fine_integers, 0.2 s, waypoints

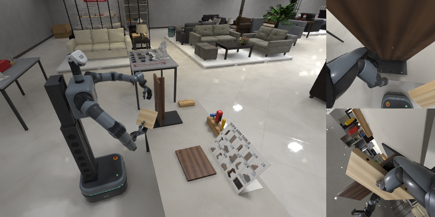R 486 -144 889, 48 49 73, 77 17 -62, 11, tips 16 36 122, 25 64 124, 6 64 124, -14 63 120. L 565 98 990, -26 -42 -87, -81 -39 43, 43, tips 17 -17 124, 26 -76 125, 6 -76 125, -15 -77 121. Base. Camera 309 -1284 1799, 24 80 -56, 95 -30 -1
48585,-14376,88925,-7915,1280,-11506,1132,1641,3631,12229,2510,6422,12375,560,6403,12378,-1406,6336,12024,56536,9793,98951,22601,-13314,-134,4275,1697,-1713,12389,2621,-7628,12480,560,-7647,12462,-1527,-7691,12071,0,0,0

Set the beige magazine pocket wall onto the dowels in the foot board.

49088,-12868,90069,-7296,-132,-11147,0,2377,7719,9709,2315,3986,11290,560,5072,11805,-1314,5696,11848,55746,4807,100798,21838,-13150,-90,4275,1704,-1674,12392,2604,-7637,12525,560,-7612,12385,-1571,-7668,12069,-1,0,2
